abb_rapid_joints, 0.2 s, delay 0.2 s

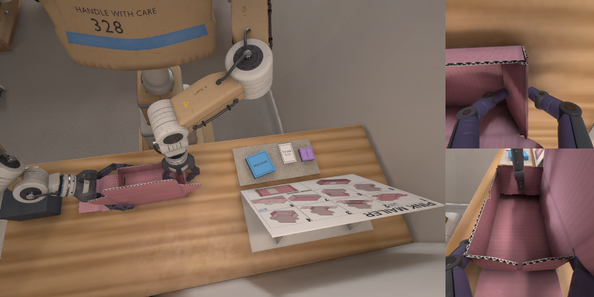R joints 61 37 -86 74 -40 27 125, 421 -112 39, 0 81 -59, 100 0 0, 110, tips 0 -63 146, 0 63 147. L joints 85 -3 -107 74 -71 -11 79, 422 57 38, 18 1 -98, -2 100 0, 26, tips 0 17 145, 0 -25 146. Torso joints 563. Base. Camera 618 104 754, -37 13 -92, 16 98 7
T_ROB_R: MoveAbsJ [60.6,36.9,-85.7,74.0,-40.0,26.8,124.8], vmax, fine, tool0;
T_ROB_R: g_MoveTo 110.1;
T_ROB_R: Set_thumb [0.0,-63.3,146.2];
T_ROB_R: Set_index [0.0,63.4,146.7];
T_ROB_L: MoveAbsJ [85.1,-3.0,-106.7,74.2,-70.9,-11.1,78.9], vmax, fine, tool0;
T_ROB_L: g_MoveTo 25.7;
T_ROB_L: Set_thumb [0.0,17.4,145.1];
T_ROB_L: Set_index [0.0,-25.0,146.2];
Set_torso [563.3];
Set_base [0.0,0.0,0.0];

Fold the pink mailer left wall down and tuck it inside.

T_ROB_R: MoveAbsJ [60.6,37.0,-85.6,74.1,-39.9,26.8,124.8], vmax, fine, tool0;
T_ROB_R: g_MoveTo 95.1;
T_ROB_R: Set_thumb [0.0,-51.3,148.0];
T_ROB_R: Set_index [0.0,45.8,149.6];
T_ROB_L: MoveAbsJ [86.5,-2.7,-105.5,75.6,-72.4,-10.4,79.9], vmax, fine, tool0;
T_ROB_L: g_MoveTo 25.0;
T_ROB_L: Set_thumb [0.0,16.9,144.8];
T_ROB_L: Set_index [0.0,-25.4,146.2];
Set_base [0.1,0.0,0.0];
